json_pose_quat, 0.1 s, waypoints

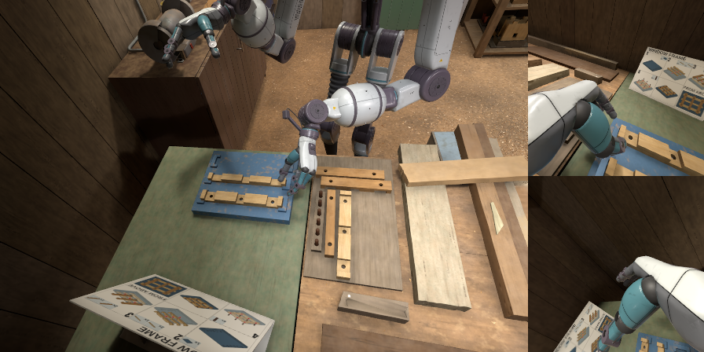R 650 -262 483, 80 50 -32, 53 -85 -1, 119, tips 21 -14 152, 30 130 154, 6 130 154. L 690 44 106, 62 -34 -71, -53 -84 -7, 28, tips 21 -24 153, 22 -92 155, 9 -54 93. Camera 1134 376 892, -44 -42 -79, -55 82 -13
{"right": {"position": [0.650, -0.262, 0.483], "rotation": [0.164, -0.784, -0.220, -0.557], "gripper": 0.119, "thumb": [0.021, -0.014, 0.152], "index": [0.030, 0.130, 0.154], "middle": [0.006, 0.130, 0.154]}, "left": {"position": [0.690, 0.044, 0.106], "rotation": [0.077, 0.884, -0.268, 0.375], "gripper": 0.028, "thumb": [0.021, -0.024, 0.153], "index": [0.022, -0.092, 0.155], "middle": [0.009, -0.054, 0.093]}}

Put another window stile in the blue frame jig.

{"right": {"rotation": [0.161, -0.783, -0.219, -0.559], "middle": [0.006, 0.130, 0.155]}, "left": {"position": [0.684, 0.097, 0.106], "rotation": [0.004, 0.909, -0.164, 0.383], "gripper": 0.027, "index": [0.022, -0.091, 0.155]}}
